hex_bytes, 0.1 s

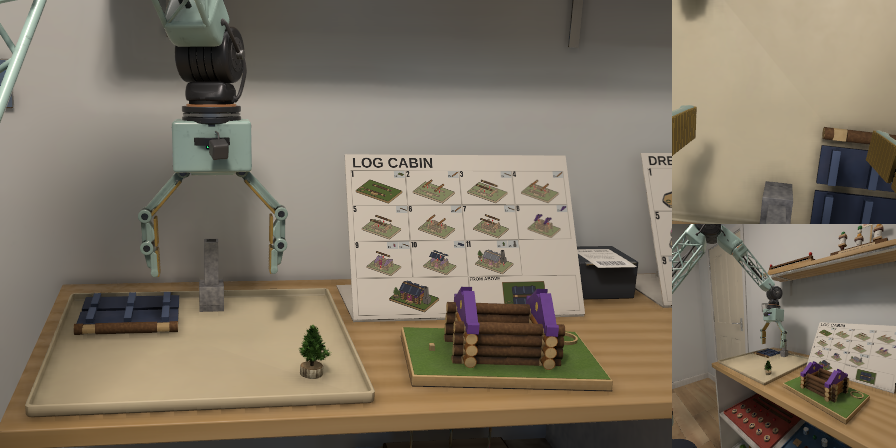R -178 424 1307, 3 100 -8, -99 2 -13, 171. Base. Camera 1355, 1 25 97, 100 -3 0

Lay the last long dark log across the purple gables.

7DB92682F7F87C27E3079800800800
